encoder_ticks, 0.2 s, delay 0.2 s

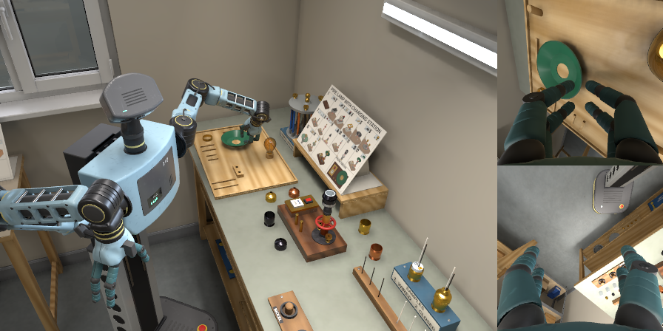R joints 37 134 -9 116 -43 102 103, 270 -388 424, 0 0 -100, 0 100 0, 112, tips 19 -66 131, 19 66 131, -19 66 131, -19 -66 131. L joints 77 114 -102 86 -109 82 -56, 122 721 97, -42 27 -87, 72 -48 -50, 14, tips 19 15 131, 19 -15 131, -19 -16 131, -19 16 131. Torso joints 766. Base. Camera 754 -841 1175, -30 75 -59, 93 37 0
2467,3571,1947,3368,1564,3210,3220,112,19,-66,131,19,66,131,-19,66,131,-19,-66,131,2924,3343,884,3028,807,2981,1410,14,19,15,131,19,-15,131,-19,-16,131,-19,16,131,766,0,0,2048

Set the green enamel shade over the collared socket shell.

2466,3572,1950,3365,1565,3212,3219,112,19,-66,131,19,66,131,-19,66,131,-19,-66,131,2916,3313,834,3013,791,2941,1437,14,19,15,131,19,-16,131,-19,-15,131,-19,15,131,764,0,0,2048
